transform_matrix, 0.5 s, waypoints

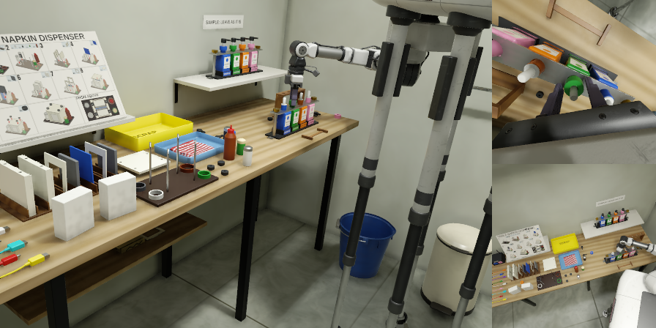R 616 235 134, 0 0 -100, -96 29 0, 43. Base. Camera -1061 1085 581, 86 -34 -38, -33 -94 8
matrix: -0.294 -0.956 -0.004 0.616 -0.956 0.294 0.004 0.235 -0.002 0.005 -1.000 0.134; gripper: 0.043
base: 0.000 0.000 0.000

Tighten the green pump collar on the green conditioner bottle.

matrix: 0.761 -0.649 -0.001 0.616 -0.649 -0.761 0.000 0.234 -0.001 0.000 -1.000 0.135
